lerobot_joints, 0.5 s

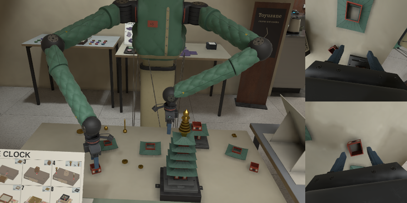R joints 75 39 -113 79 83 -55 -72, 824 -302 59, 0 0 -100, 90 44 0, 64. L joints 80 32 -119 112 66 -62 -2, 594 69 126, -1 0 -100, -100 0 1, 70. Torso joints 840. Base. Camera 1816 -13 889, -90 -1 -44, -2 100 3
{"right_j1.pos": 74.9, "right_j2.pos": 39.2, "right_j3.pos": -113.4, "right_j4.pos": 78.5, "right_j5.pos": 83.1, "right_j6.pos": -55.3, "right_j7.pos": -72.1, "right_grip.pos": 58, "left_j1.pos": 79.7, "left_j2.pos": 32.1, "left_j3.pos": -119.3, "left_j4.pos": 111.8, "left_j5.pos": 66.5, "left_j6.pos": -62.1, "left_j7.pos": -1.8, "left_grip.pos": 64, "t1.pos": 840.5, "forward.pos": 0.0, "left.pos": 0.0, "turn_left.pos": 0.0}

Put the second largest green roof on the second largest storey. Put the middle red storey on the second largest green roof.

{"right_j1.pos": 74.8, "right_j2.pos": 39.1, "right_j3.pos": -113.4, "right_j4.pos": 78.4, "right_j5.pos": 83.0, "right_j6.pos": -55.3, "right_j7.pos": -72.0, "right_grip.pos": 58, "left_j1.pos": 74.7, "left_j2.pos": 20.9, "left_j3.pos": -117.4, "left_j4.pos": 99.3, "left_j5.pos": 67.5, "left_j6.pos": -61.1, "left_j7.pos": -0.7, "left_grip.pos": 64, "t1.pos": 842.1, "forward.pos": 0.0, "left.pos": 0.0, "turn_left.pos": 0.0}
